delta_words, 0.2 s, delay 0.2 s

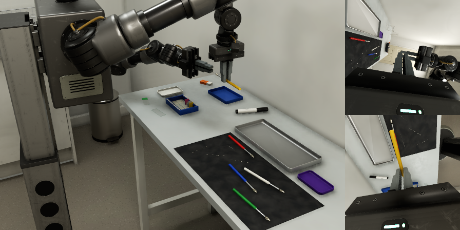R 166 514 1277, 0 100 0, -91 0 -41, 7. L 119 520 1390, 70 3 -72, 1 -100 -3, 4. Camera 751, -1 45 89, 100 3 0

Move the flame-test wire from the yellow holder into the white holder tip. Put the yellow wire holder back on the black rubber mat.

R right 0 close 7 L left 1 tipaway 0 close 4
